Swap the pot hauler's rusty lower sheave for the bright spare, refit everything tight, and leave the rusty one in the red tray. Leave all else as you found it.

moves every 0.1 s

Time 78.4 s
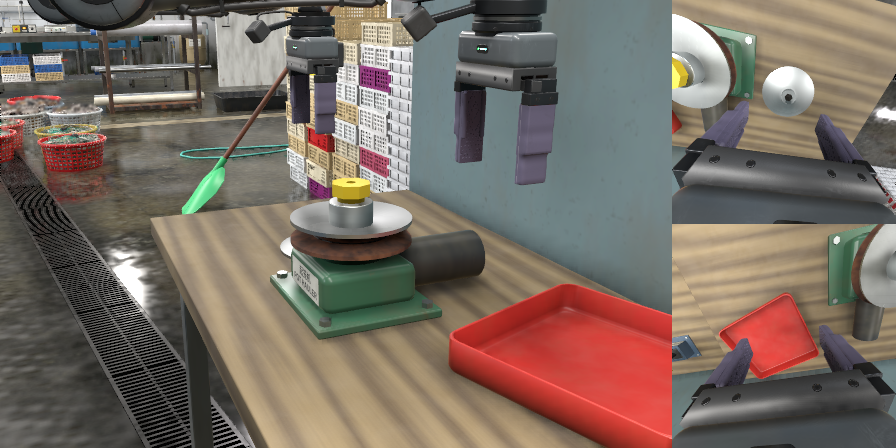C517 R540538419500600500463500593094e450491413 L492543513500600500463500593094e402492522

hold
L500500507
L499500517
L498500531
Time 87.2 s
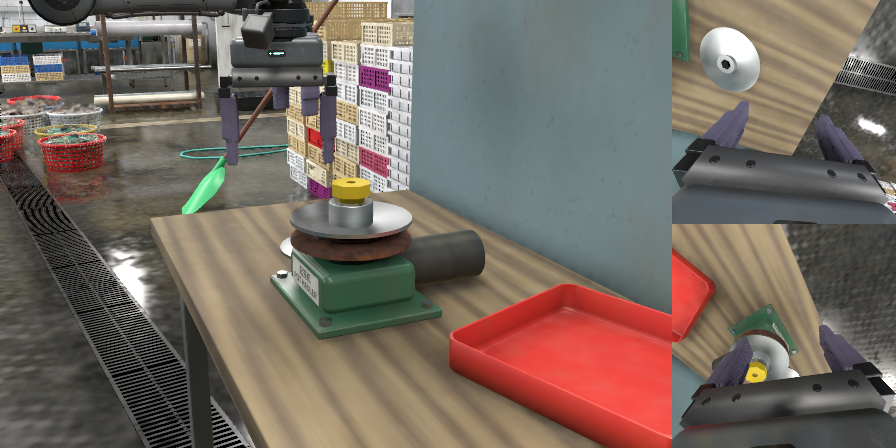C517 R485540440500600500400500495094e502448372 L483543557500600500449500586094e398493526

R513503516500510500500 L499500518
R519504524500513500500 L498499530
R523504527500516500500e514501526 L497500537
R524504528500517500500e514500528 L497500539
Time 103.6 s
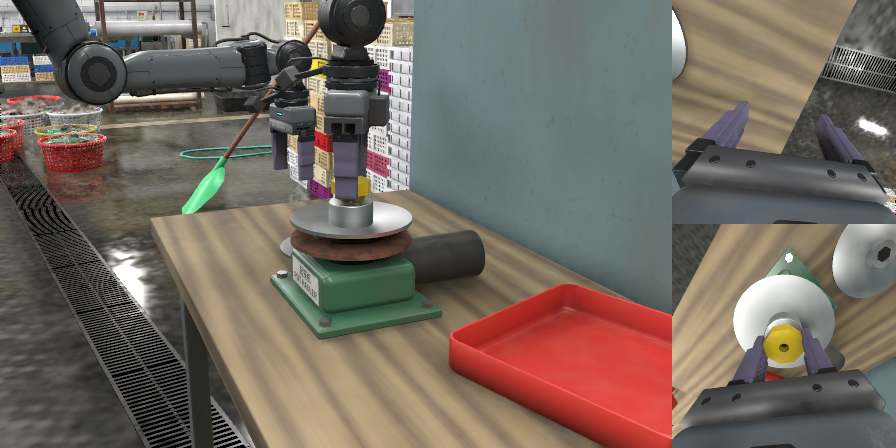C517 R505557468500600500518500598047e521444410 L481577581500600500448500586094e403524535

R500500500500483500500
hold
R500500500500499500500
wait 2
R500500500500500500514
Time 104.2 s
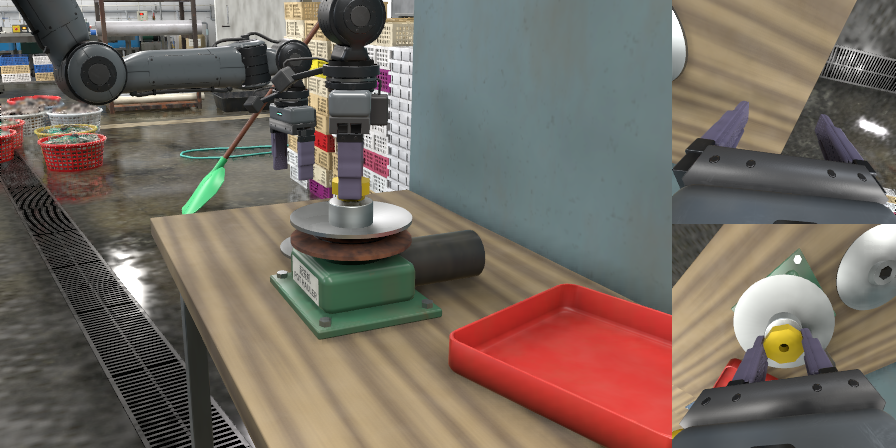C517 R505557468500600500508500600047e521444411 L480577581500600500448500586094e403524535

hold
hold
hold
R500500500500503500500
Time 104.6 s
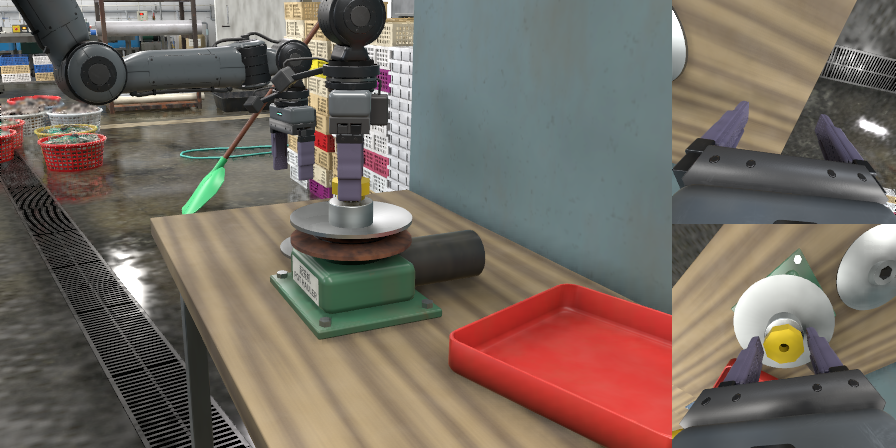C517 R505557468500600500508500600061e521443411 L480577581500600500448500586094e403524535

R500500500500516500500
R500500500500531500500
R500500500500544500500
R500500500500551500500
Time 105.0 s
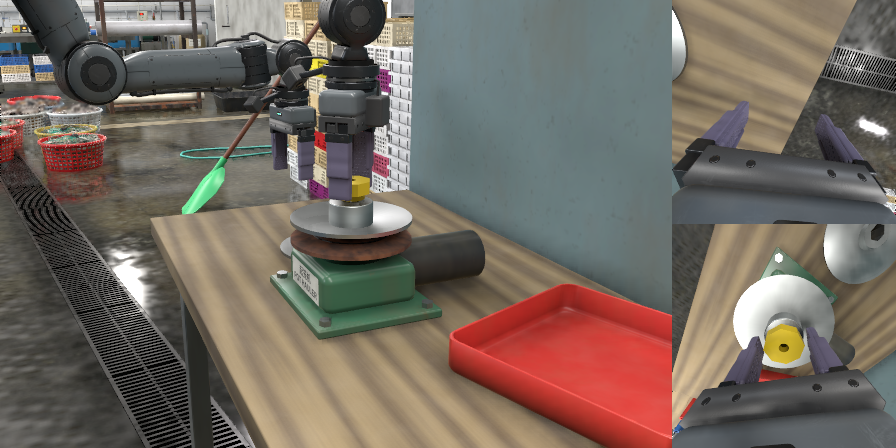C517 R505557468500600500549500587061e521446409 L480577581500600500448500586094e403524535

R500500500500553500500
R500500500500554500500e499508496
R500500500500555500500
R500500500500555499500
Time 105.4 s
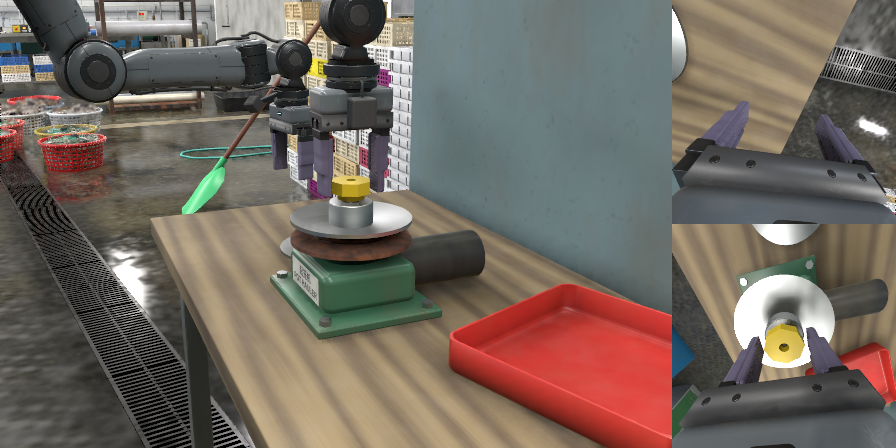C517 R505557468500600500597500523061e521450407 L481577581500600500448500586094e403523535

R500501500500554500500
R500500500500554500500e499508497
R501500500500554500500
R500499500500554500500
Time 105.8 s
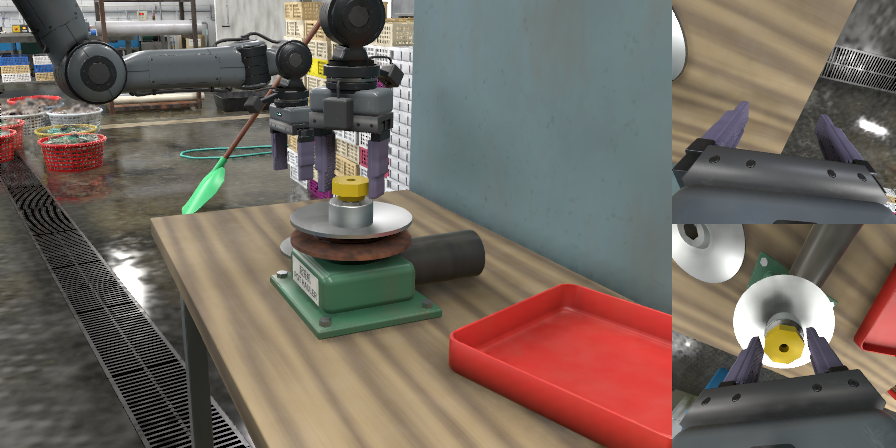C517 R505557468500600500583500444061e520454404 L480577581500600500448500586094e403524535

R500500500500555500500e499506497
R500501500500555500500
R500500500500554500500
R500500500500554500500
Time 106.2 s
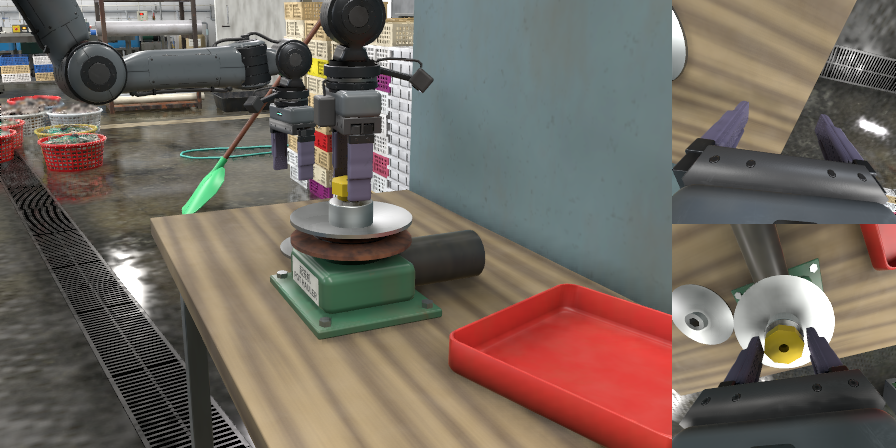C517 R505557468500600500514500401061e520458403 L480577581500600500448500586094e403524535

R500500500500554500500e499505498
R500500500499554500500
R500500500500555500500e500500501
R499500501500555500500e501497501
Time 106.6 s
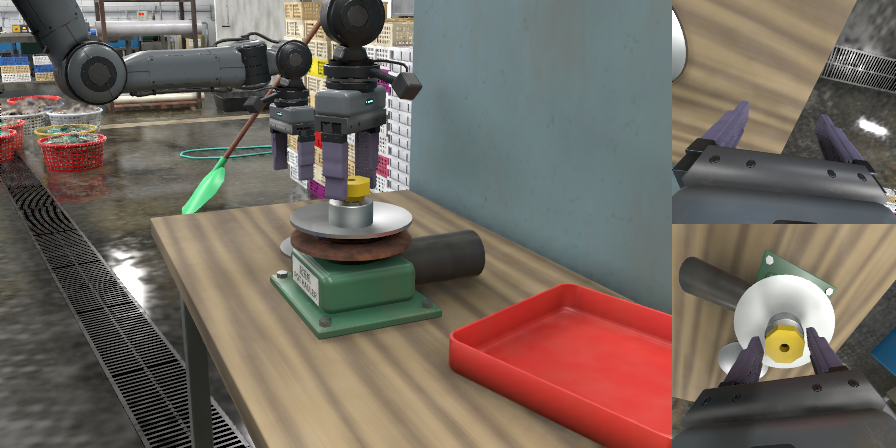C517 R505557468500600500436500423061e519460402 L480577581500600500448500586094e403524535

R500500500500554500500
R500500500500554500500e499505498
R500500500500554500500e501495502
R500500500500555500500
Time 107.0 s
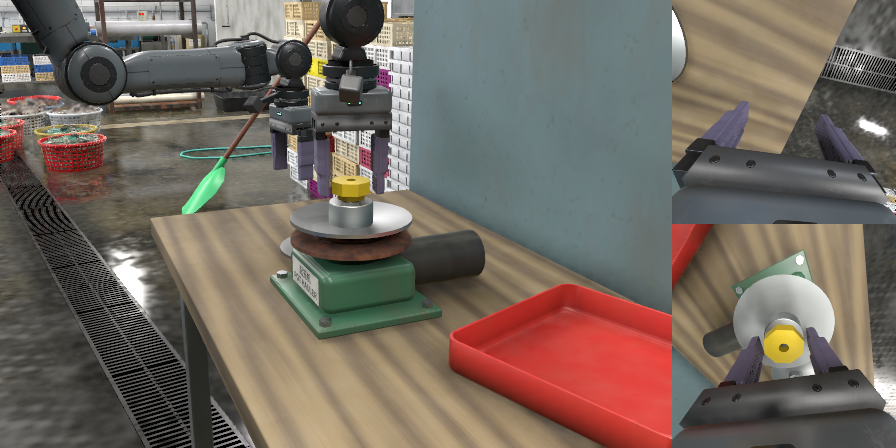C517 R505557468500600500400500495061e519459402 L480577581500600500448500586094e403524535

R500499500500555500500e499504499
R499501499500553501500
R500500500500543500500
R501500500500531500500e500501499
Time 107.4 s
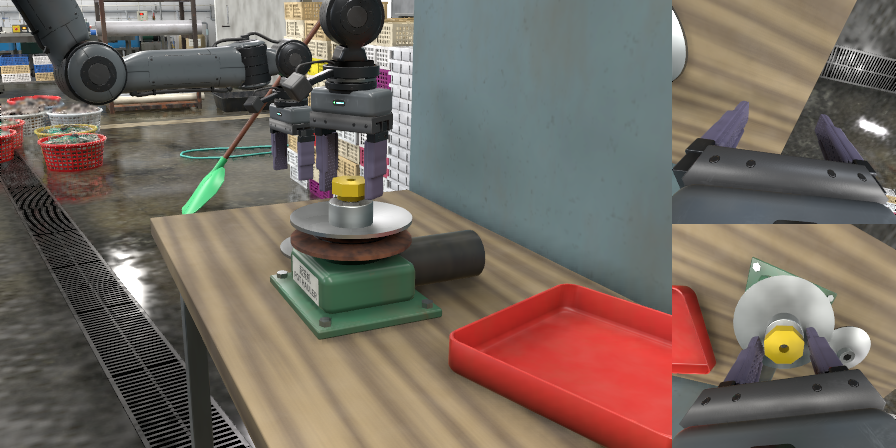C517 R505557468500600500420500560061e519462401 L480577581500600500448500586094e403524535

R500500501500517500500
R500500500500506500500
hold
hold
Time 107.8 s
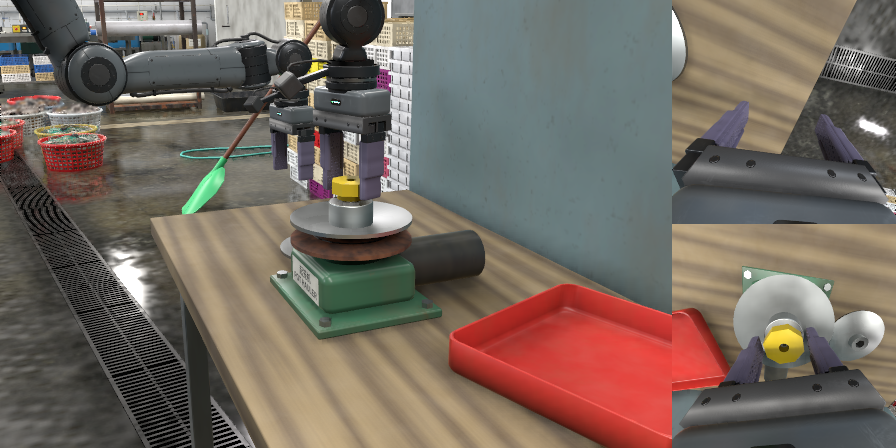C517 R505557468500600500435500576061e519462402 L480577581500600500448500586094e403524535

R500500500500499500476
hold
R500500500500500500500
hold
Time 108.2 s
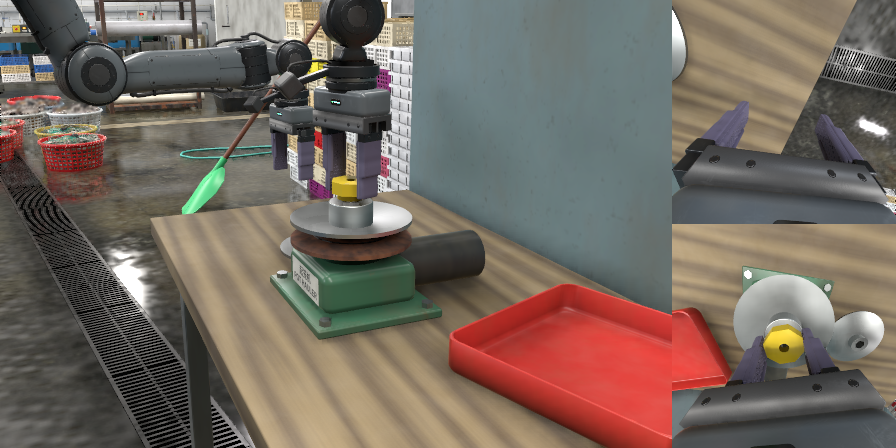C517 R505557468500600500435500576048e519462402 L480577581500600500448500586094e403524535

hold
hold
R500500500500497500500
R500500500500484500500
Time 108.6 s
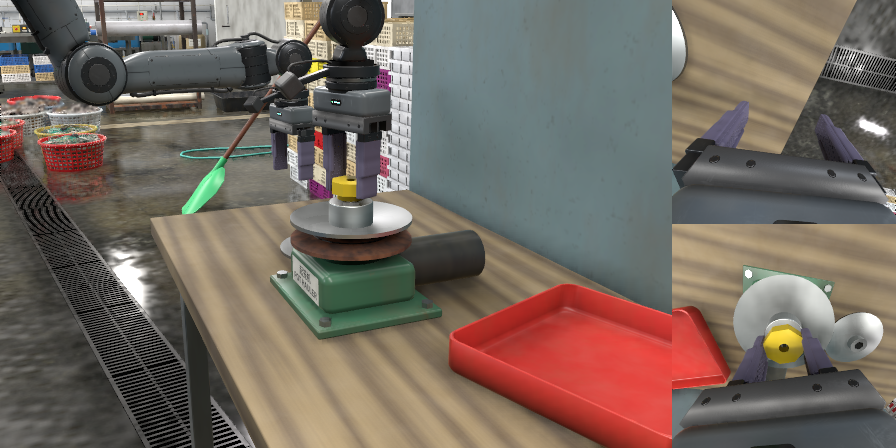C517 R505557468500600500434500575047e519462402 L480577581500600500448500586094e403524535

R500500500500469500500
R500500500500456500500
R500500500500449500500e502491502
R500500500500446500500
